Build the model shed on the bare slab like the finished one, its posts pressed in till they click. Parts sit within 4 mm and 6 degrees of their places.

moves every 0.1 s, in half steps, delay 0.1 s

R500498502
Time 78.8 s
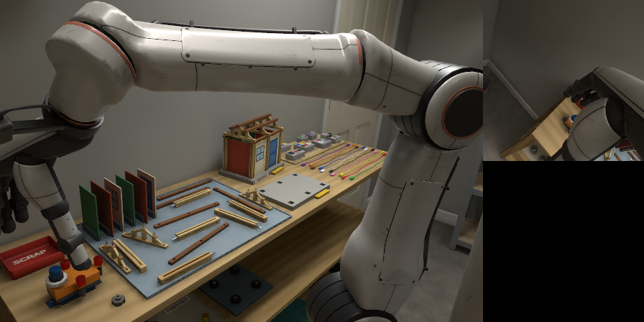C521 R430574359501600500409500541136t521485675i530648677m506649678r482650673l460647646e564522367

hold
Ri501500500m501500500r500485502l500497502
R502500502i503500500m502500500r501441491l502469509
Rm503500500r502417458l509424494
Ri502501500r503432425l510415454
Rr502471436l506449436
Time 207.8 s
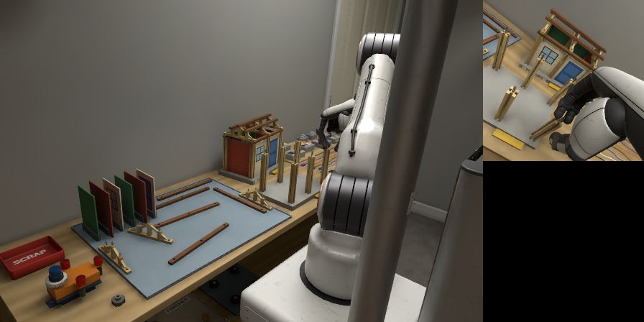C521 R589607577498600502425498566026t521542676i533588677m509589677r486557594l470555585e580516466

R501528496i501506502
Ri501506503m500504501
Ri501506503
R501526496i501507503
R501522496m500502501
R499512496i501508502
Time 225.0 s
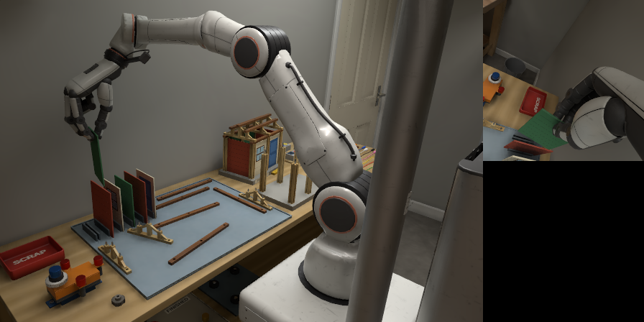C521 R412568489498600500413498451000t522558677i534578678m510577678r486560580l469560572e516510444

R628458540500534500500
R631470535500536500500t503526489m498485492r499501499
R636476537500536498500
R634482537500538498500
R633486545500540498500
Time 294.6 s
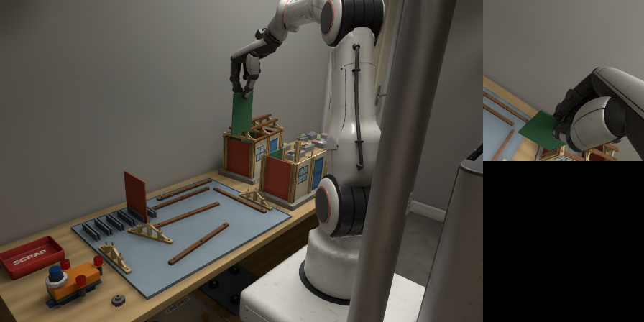C521 R510558564495600503425494566000t522557676i534576678m509576678r485561579l469559572e553498441

R615502575
R613504573
R611510571
R604516568
R586526557
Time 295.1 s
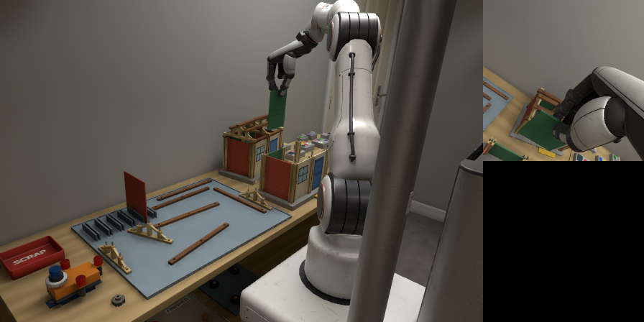C521 R541560584496600503425495566000t522557676i534576678m509576678r485561579l469559572e561509461

R568538544
R545540529
R522534513
R509522503
R502510498
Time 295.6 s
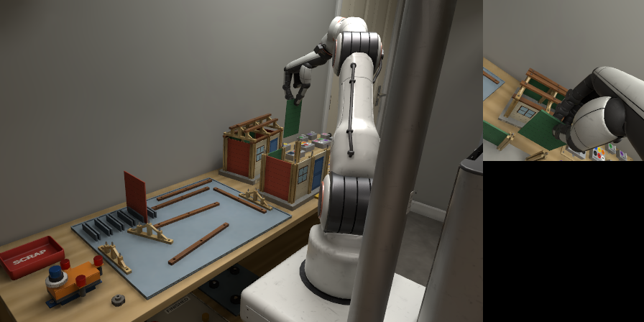C521 R553570591496600503425495566000t522557676i534576678m509576678r485561579l469559572e566516469

R500504498
hold
hold
R499496496
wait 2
R499498496
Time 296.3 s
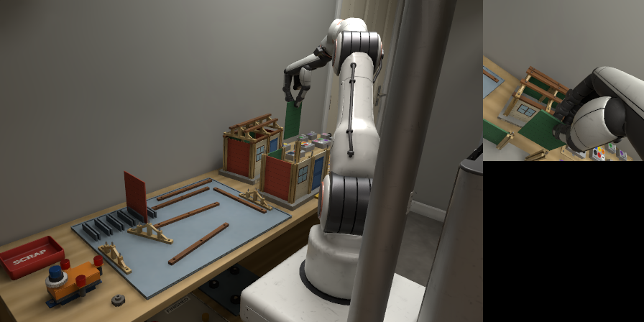C521 R553570591496600503425495566000t522557676i534576678m509576678r485561579l469559572e566516469

R497498494
hold
hold
R499498496
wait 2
R499504496
R501510496498500498500
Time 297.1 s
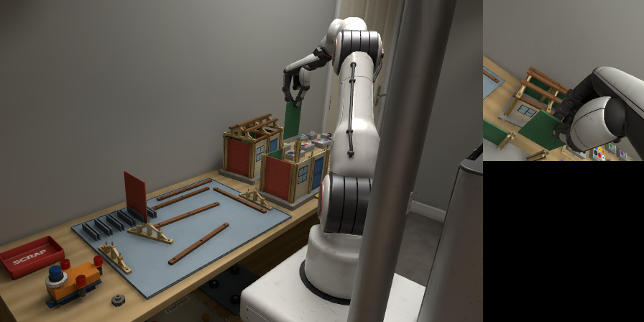C521 R552570591496600503425495566000t522557676i534576678m509576678r485561579l469559572e566515468

R501516496
R500516498
R499514496
R499510496
R499506496
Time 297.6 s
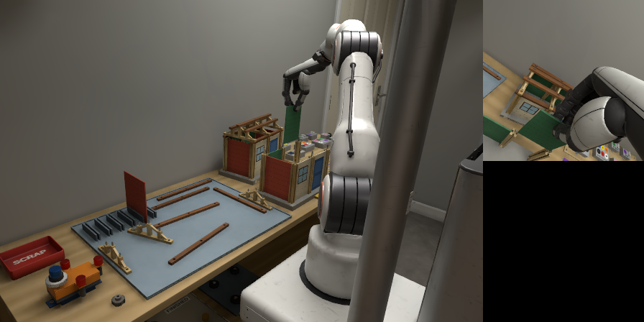C521 R552575591497600502425496566000t522557676i534576678m509576678r485561579l469559572e566515469

R500504498
R500502498
hold
hold
hold
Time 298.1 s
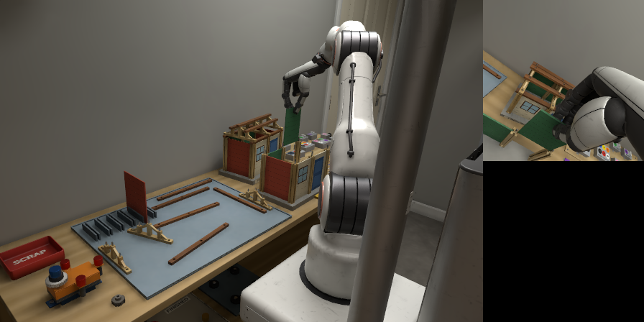C521 R552576591497600502425496566000t522557676i534576678m509576678r485561579l469559572e566515469

hold
R501498496500498500500
R501500496
R501504496
R499508496
R499508496
hold
